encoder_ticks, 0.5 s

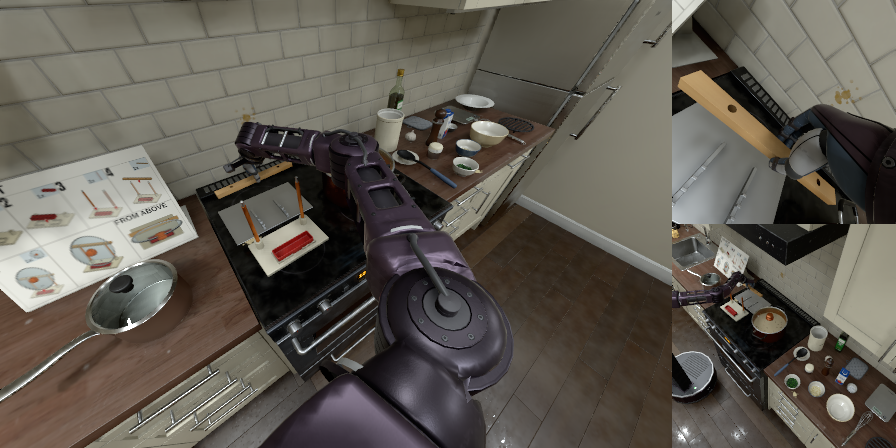R joints 85 48 -90 63 59 -53 38, 661 -370 153, 4 -13 -99, 97 -24 7, 17, tips 12 24 104, 20 53 106, 5 54 105, -8 33 49, -18 33 44. Torso joints 775. Base. Camera 100 -65 580, 41 -53 -74, -79 -61 0
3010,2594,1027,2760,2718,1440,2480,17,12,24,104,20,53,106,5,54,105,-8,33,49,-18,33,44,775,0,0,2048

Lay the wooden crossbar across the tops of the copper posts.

3133,2736,1030,3083,2726,1237,2576,2,14,43,98,18,42,102,5,47,102,-8,35,47,-17,34,44,772,0,0,2048
